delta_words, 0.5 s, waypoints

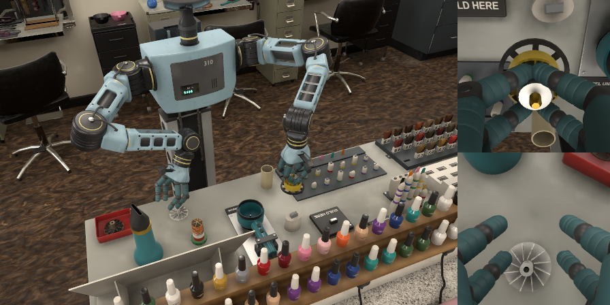R -233 852 855, -36 83 -43, -77 0 64, 43, tips 19 -30 132, 19 30 131, -19 30 132, -19 -29 132. L 181 772 868, 0 100 0, -94 0 -35, 0, tips 20 5 128, 19 -7 129, -19 -9 129, -19 10 130. Base. Camera 929, -2 61 79, 100 4 0

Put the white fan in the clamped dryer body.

R right 14 away 3 tipaway 1 ccw 3 tipright 1 close 34t500513497i500483496m500482496r500518496 L up 1 tipaway 0t498488493i500526484m500525485r500470482 B500500500
